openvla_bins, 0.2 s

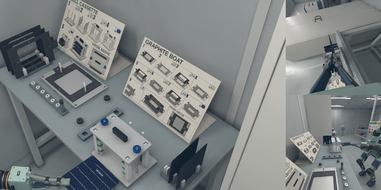R -277 312 1174, 99 7 8, -11 71 70, 0. Base. Camera 1135, 1 -71 -70

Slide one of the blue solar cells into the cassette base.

126 131 148 128 143 118 1 128 128 128
